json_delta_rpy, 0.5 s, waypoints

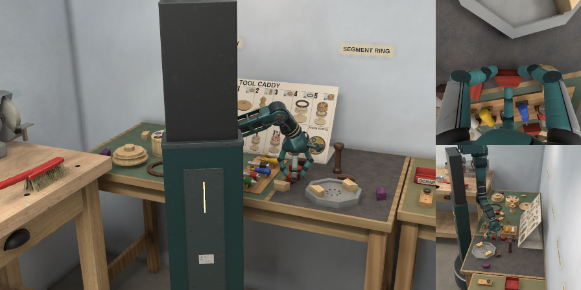R 84 -319 27, 0 0 -100, -31 95 0, 42, tips 0 -31 151, 25 14 151, -25 14 152. Base. Camera -1546 22 760, 94 -4 -35, -5 -100 -2

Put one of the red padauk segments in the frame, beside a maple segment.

{"arm": {"position": {"x": 0.0, "y": 0.0, "z": 0.1}, "grip": 0.25, "thumb": {"thumb_x": 0.0, "thumb_y": 8.4, "thumb_z": 0.8}, "index": {"index_x": -1.8, "index_y": -1.1, "index_z": 1.2}, "middle": {"middle_x": -1.1, "middle_y": 1.1, "middle_z": 0.6}}}
